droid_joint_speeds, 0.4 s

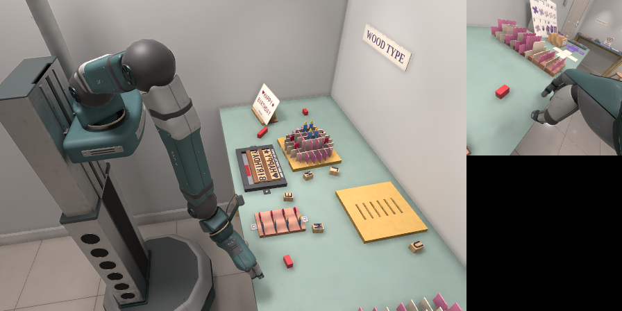R joints 49 60 113 -36 33, 437 -388 57, 36 8 -93, 26 -97 2, 23, tips 15 20 124, 15 74 125, 6 43 74. Torso joints 817. Base. Camera 358 -792 824, 7 75 -66, 99 -14 -5

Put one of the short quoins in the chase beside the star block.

[-0.23, 0.18, -0.19, -0.25, 0.54, 0.76, 0.000, 0.000, 0.000, 0.000, 0.000, 0.000, 0.000, 0.000, 0.000, 0.000, 0.000, 0.000, 0.000]
